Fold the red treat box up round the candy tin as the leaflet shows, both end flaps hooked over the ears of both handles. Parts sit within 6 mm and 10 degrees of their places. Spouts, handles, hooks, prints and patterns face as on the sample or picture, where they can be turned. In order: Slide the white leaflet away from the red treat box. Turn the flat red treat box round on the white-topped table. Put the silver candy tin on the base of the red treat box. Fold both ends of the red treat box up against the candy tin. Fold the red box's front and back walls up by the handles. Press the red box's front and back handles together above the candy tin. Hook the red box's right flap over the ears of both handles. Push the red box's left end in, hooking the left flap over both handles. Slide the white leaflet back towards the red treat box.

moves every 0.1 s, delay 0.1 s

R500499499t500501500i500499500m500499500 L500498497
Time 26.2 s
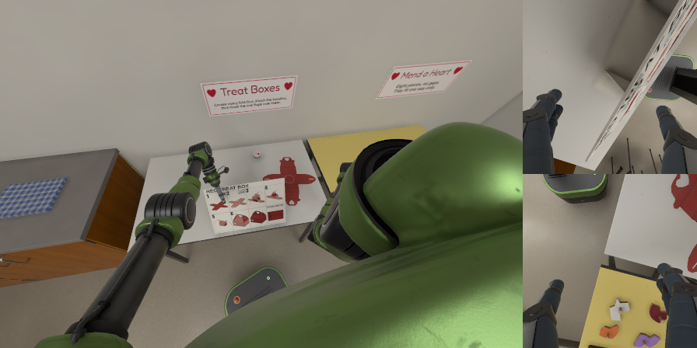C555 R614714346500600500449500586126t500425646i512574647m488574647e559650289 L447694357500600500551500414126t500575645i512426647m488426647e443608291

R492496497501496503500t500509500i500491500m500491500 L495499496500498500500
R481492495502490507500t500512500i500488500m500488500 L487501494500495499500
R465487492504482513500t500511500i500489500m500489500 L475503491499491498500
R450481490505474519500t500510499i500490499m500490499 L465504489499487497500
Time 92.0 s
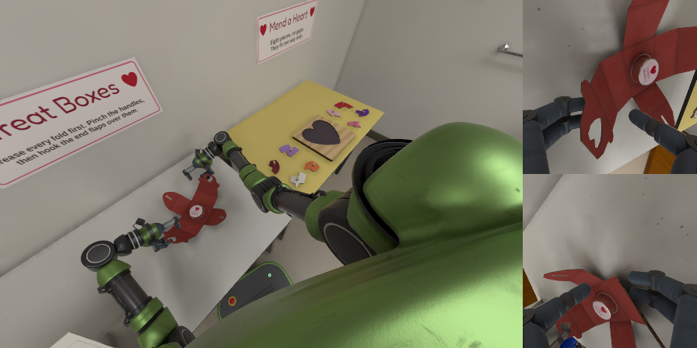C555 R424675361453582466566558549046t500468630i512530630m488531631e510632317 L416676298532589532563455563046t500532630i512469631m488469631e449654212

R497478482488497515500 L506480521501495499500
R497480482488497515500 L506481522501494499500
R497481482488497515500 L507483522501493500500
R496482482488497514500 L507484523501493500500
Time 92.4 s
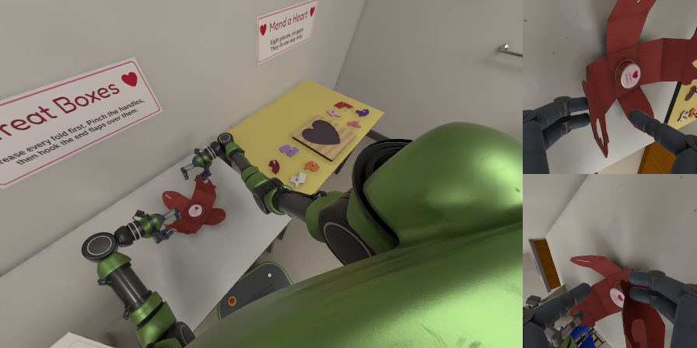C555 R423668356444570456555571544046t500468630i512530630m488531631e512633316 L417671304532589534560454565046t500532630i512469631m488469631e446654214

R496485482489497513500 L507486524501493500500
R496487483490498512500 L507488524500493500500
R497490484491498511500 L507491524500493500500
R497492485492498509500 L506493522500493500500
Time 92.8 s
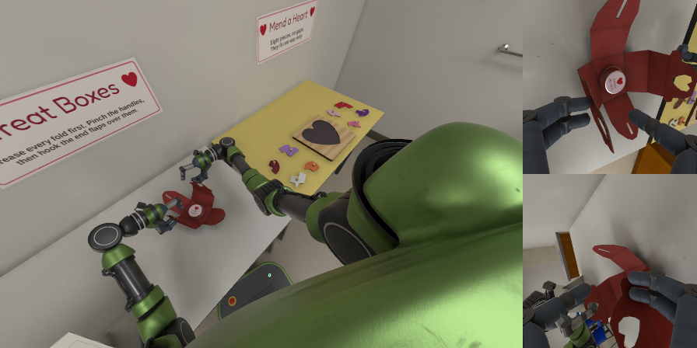C555 R421662350435553445540585534046t500468630i512530630m488531631e512634315 L420665313529588537554453570047t500532630i512469631m488469631e445654216

R498495489494498506500m500499500 L504495516
hold
hold
L501500500
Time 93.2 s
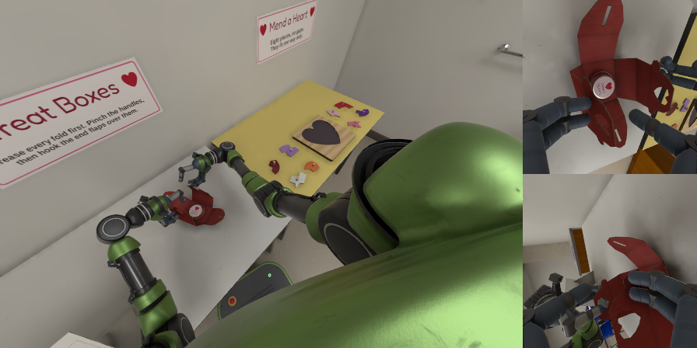C555 R420660346432543440532590528046t500468630i512530630m488531631e512634314 L421664319526588538549453573047t500532630i512469631m488469631e444654218

hold
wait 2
R501499500500501501500 L501489503500499500500t500504505i500495505m500496505
L502480507t500512515i500484517m500488516
R500499500500502500500 L505476514t500518515i500474517m500480515
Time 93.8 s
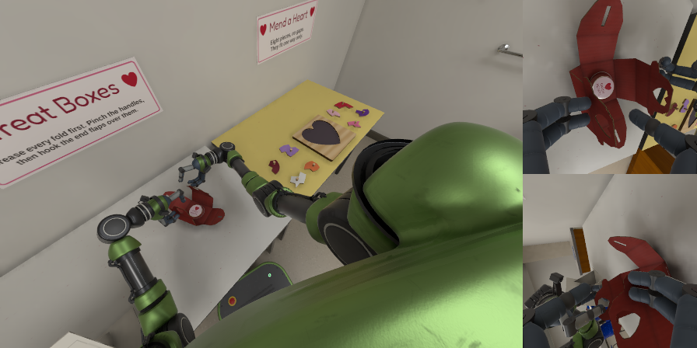C555 R420660346432543440532590528045t500468630i512530630m488531631e512634314 L421663319526588539549453574048t500533631i512468632m488468632e444654219

R500499501 L508481519t500525510i500469510m500478509
R500499501500502500500 L511487523498501502500t500525503i500469500m500475502
R500499501 L511493525495502504500t500524501i500475496m500477501
L511499524490502507500i500490498m500483500
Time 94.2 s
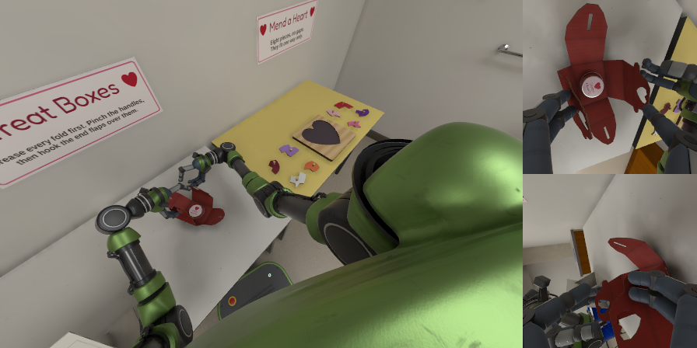C555 R420660346431543441533590528045t500468630i512530630m488531631e512635314 L423657325526589538549454574105t500559646i512432648m488442647e441653224

R500499500500501500500m500501500 L509505521486502510500i500502501m500490500
R500499500 L507509516482501512500m500496500
R500499500500501500500 L506512512481500514500i500505501m500501500
L505515508480500515500i500504501m500504501
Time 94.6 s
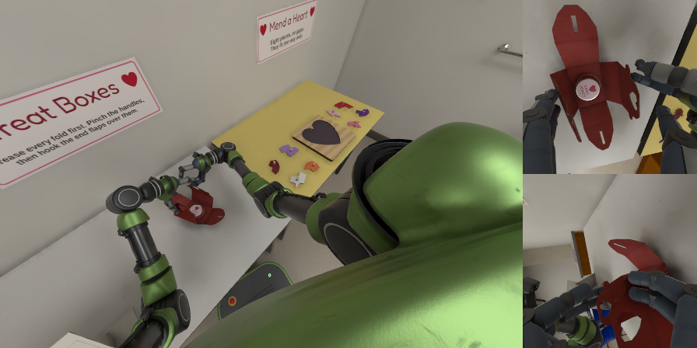C555 R419660347430543442533591527046t500468630i512530630m488531631e512635314 L426658331519594528554466577126t500575646i512423646m488423646e439650234

R501499500 L504517505481500514500m500503500
R505497508502501498500 L502514500486500510500
R511495518505502494500 L500510497492499506500
R518493527508504490500 L497505494496497503500
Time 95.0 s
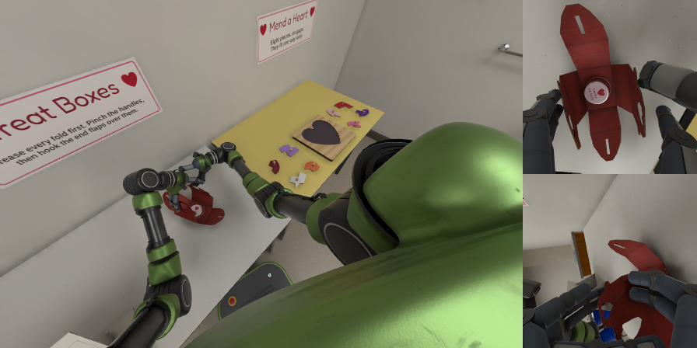C555 R419660347430543443533590527046t500468630i512530630m488531631e512635314 L426663333504600506557493582126t500575646i512426647m488426647e439648243

R525494529510505487500 L495503493498494502500
R530498524511508485500 L493500493498489501500
R532502515511509484500 L490498495498486501500t500500499
R533505505511511483500 L489494496497485501500
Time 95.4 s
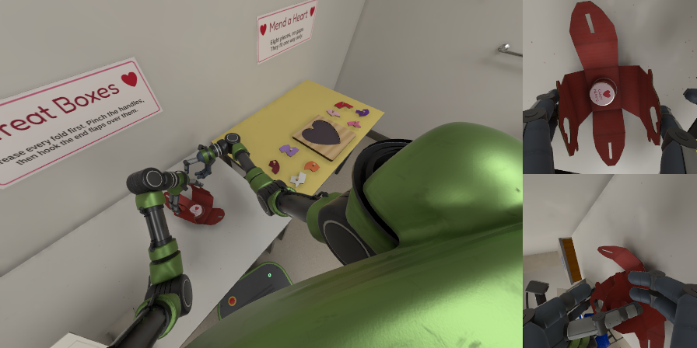C555 R426659356434557451546582533046t500468630i512530630m488531631e516635315 L425665331500600500552500585126t500575646i512426647m488426647e439648243

R532507498510512484500 L489491498497486502500
R529507495509511486500 L492489498497489502500i500499500
R524506495507509489500 L495489499i500499500
R515503496504506493500 L498492499498496501500t500500501
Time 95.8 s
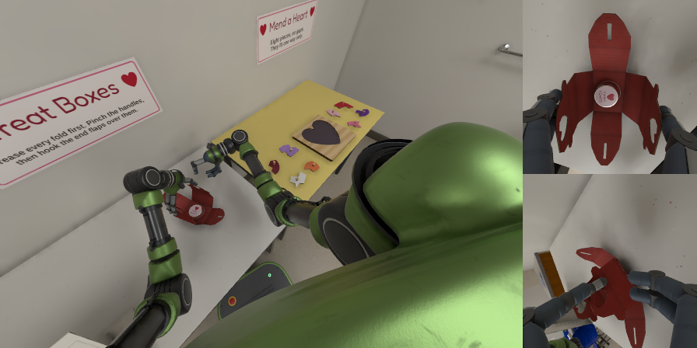C555 R437661358440573467564569535046t500468630i512530630m488531631e523642307 L421663331499600497538504592126t500575645i512427647m488426646e439647244

R508501498502503496500 L499495499
hold
L500499499500500500500
Lt500499500
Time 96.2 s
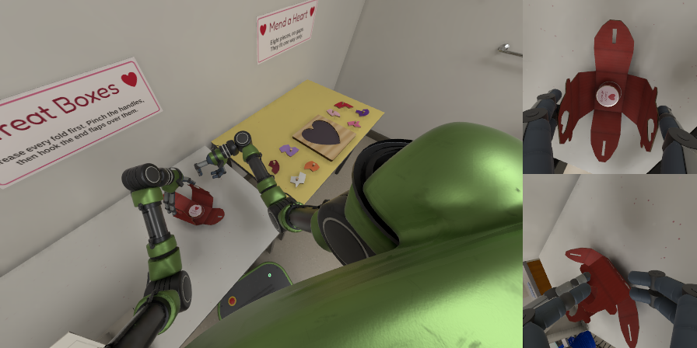C555 R441662357443578472570563534046t500468630i512530630m488531631e525644303 L421661331498600495535506594126t500576646i512426647m488426646e438647245

hold
hold
Lt500504497i500499498m500500499
Lt500495501i500510503m500510503
Lt500486505
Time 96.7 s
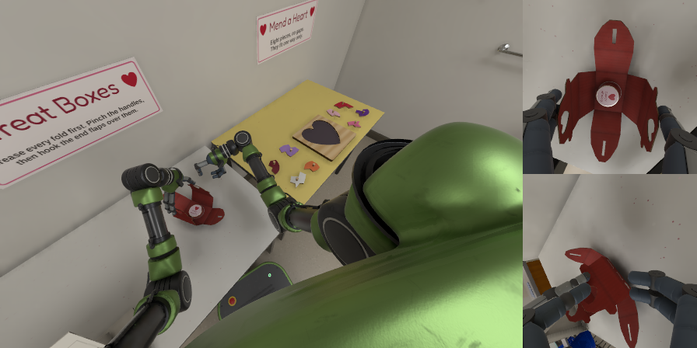C555 R441662357444578472570563534046t500468630i512530630m488531631e525644303 L421661331498600495535505593126t500576645i512426647m488426646e439647245

Lt500486505i500510503m500510503
Lt500486504i500510503m500510503
Lt500485503i500510502m500510502
Lt500485502i500510502m500510502
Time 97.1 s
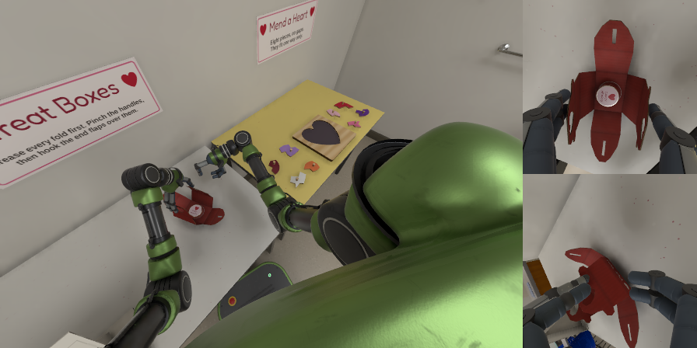C555 R441662357444578472570563534046t500468630i512530630m488531631e525644303 L421661331498600495535505593106t500561650i512438650m488438650e438647245

Lt500485502i500510502m500510502
Lt500485501i500510501m500510501
Lt500485500i500510501m500510501
Lt500485500i500510501m500510501
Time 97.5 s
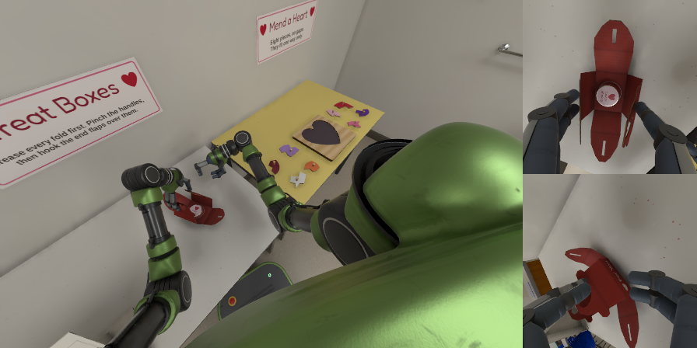C555 R441662357444578472570563534046t500468630i512530630m488531631e525644303 L421661331498600495535505593076t500543652i512450652m488450652e438647245

Lt500485499i500510501m500510501
Lt500486498i500510500m500510500
Lt500486498i500510500m500510500
R501500498 Lt500486497i500510500m500510500
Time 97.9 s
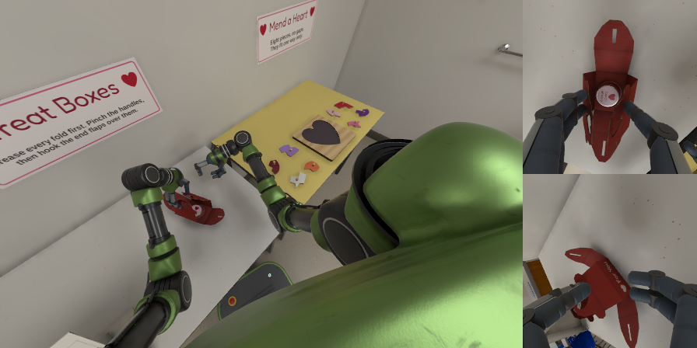C555 R441662357444578472570563534046t500468630i512530630m488531631e525644303 L421661331498600495535506593048t500526651i512461653m488461653e439647245

R506502497502502497500 L500500499501500500500t500486496i500510499m500510499
R514504495503504493500 L500502498502500499500t500486496i500510499m500510499
R524506493505507488500 L499503497503500499500t500488495i500510498m500510498
R531508489506509484500 L499504496504500499500i500510498m500510498
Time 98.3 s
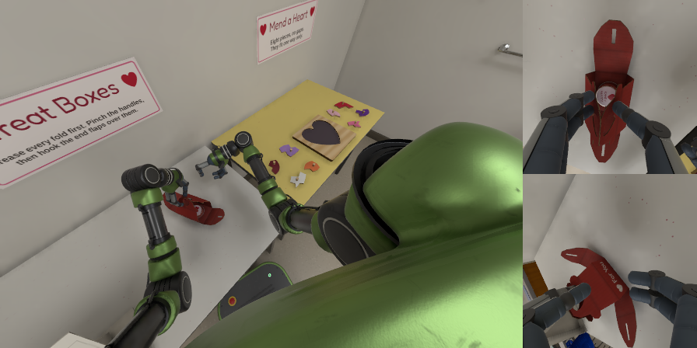C555 R443663357446581475573559534046t500468630i512530630m488531631e526645302 L421661331498600496535504594023t500511647i512471652m488471652e439647245

R534510484506512483500 L499505496504500499500t500496497i500510498m500510498
R535512479505514483500 L499505496505500498500t500500498i500510498m500510498
R534513473504515483500 L499505496505500498500t500504499i500510498m500510498
R533513469503516484500 L499505496505500498500t500506500i500510497m500510497
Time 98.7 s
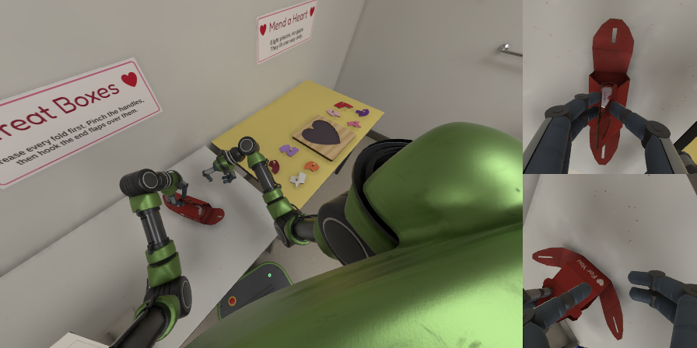C555 R453667353458589485585545528046t500468630i512530630m488531631e530649293 L420662330500600500535500594011t500507644i512479650m488479650e439648242

R532513466503517484500 L499506496504500498500t500508502i500510497m500510497
R532513464502518485500 L499506497504500498500
R532513463502519485500 L499505497504500498500
R531514463502519486500 L499505497505500499500
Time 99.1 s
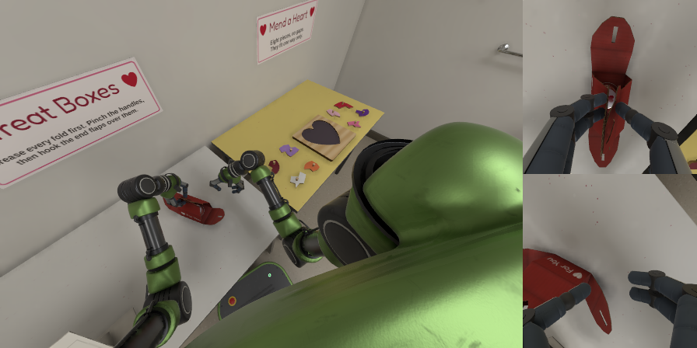C555 R463671343473596495595528512046t500468630i512530630m488531631e537653279 L420664329502600505535495593011t500516645i512488648m488488648e439649239

R529514460501517487500 L500505497505500499500
R525515457501515490500 L500506497505500499500
R519516453501513496500 L500507497504500498500
R513517450501510501500 L500507498
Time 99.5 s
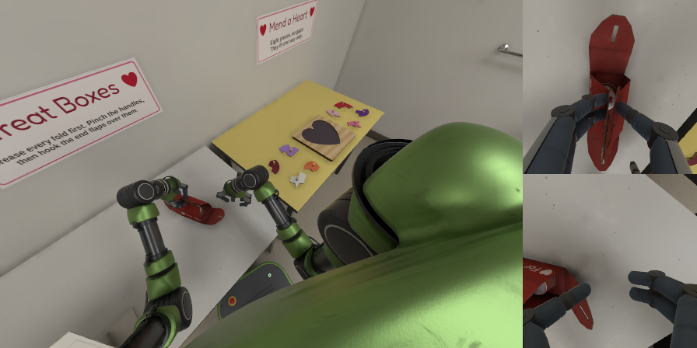C555 R474677329487599501599513491046t500468630i512530630m488531631e546654265 L420666329504599511535489593011t500517646i512490647m488490647e440651235

R506517450502506508500 L500507498503500499500t500493499i500502499m500502499
R500515453502503512500 L500507499503500499500t500494501i500504499m500504499
R496512462502500514500 L500507499
R494509472502499513500 L500506499t500495500i500502499
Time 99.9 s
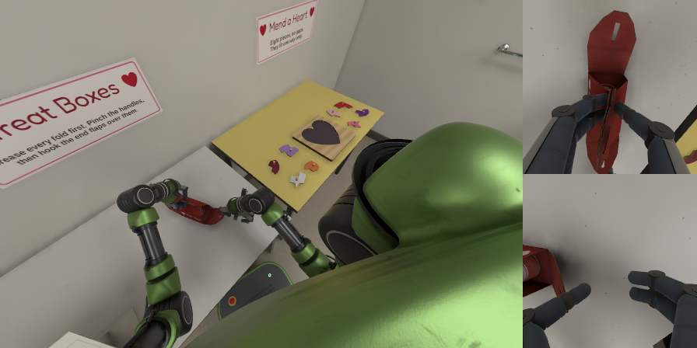C555 R475682314480598504597521485046t500468630i512530630m488531631e560651250 L420668329505599514535485592004t500513646i512492646m488492646e440651233

R495505483501499510500 L500505499t500493499i500502499m500502499
R497503492 L500505499t500491497
R499501497 L500505499
Lt500499498
